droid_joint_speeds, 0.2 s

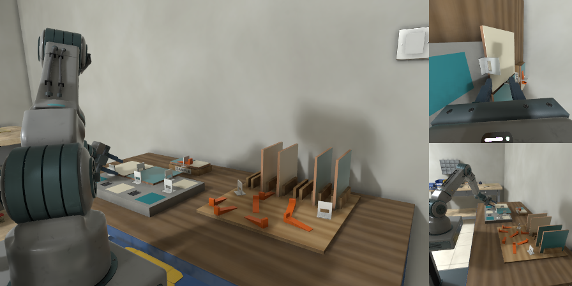R joints -55 49 11 97 -96 55 47, 497 479 889, 84 -1 -54, 54 -1 84, 38. Torso joints 503. Base. Camera -132 -457 1202, 78 59 -21, 60 -80 -2

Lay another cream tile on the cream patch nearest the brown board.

[0.05, -0.27, 0.05, 0.09, 0.17, -0.01, -0.21, 0.66, 0.000, 0.000, 0.000, 0.00]
